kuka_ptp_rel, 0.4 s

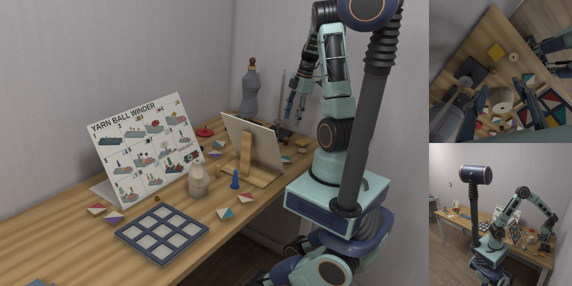R joints 31 26 -21 105 22 57 54, 374 -304 142, 8 16 -98, -89 45 0, 66. Torso joints 305. Base. Camera -394 1052 832, 58 -66 -48, -74 -67 3

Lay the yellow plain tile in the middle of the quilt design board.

PTP_REL {A1 -5.59, A2 1.08, A3 -2.45, A4 4.45, A5 -10.51, A6 -11.86, A7 -1.19}
